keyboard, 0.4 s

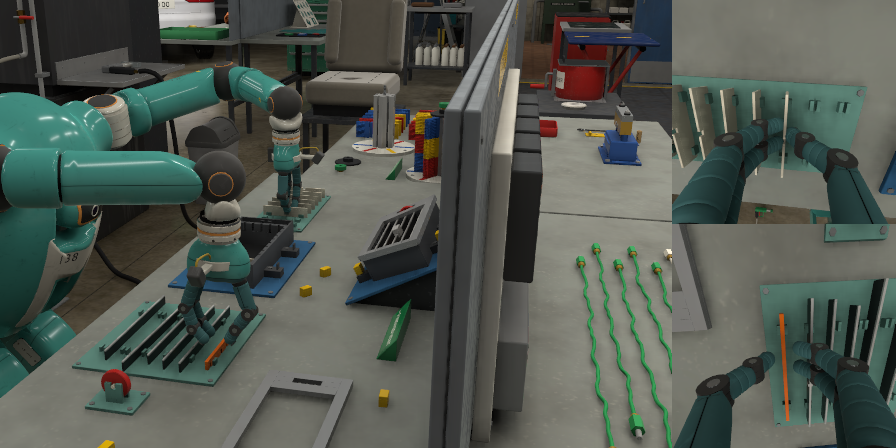R -169 512 1013, -5 100 1, -97 -5 23, 19, tips 0 -19 145, 12 17 147, -12 17 147. L -106 522 1663, 1 100 6, -23 6 -97, 0, tips 0 9 146, 12 -7 147, -12 -7 147. Base. Camera 554, 0 32 95, 100 0 0

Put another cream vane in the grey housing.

L> a4 r38 s21 thumb 0 -16 -11 index 0 13 -8 middle 0 13 -8
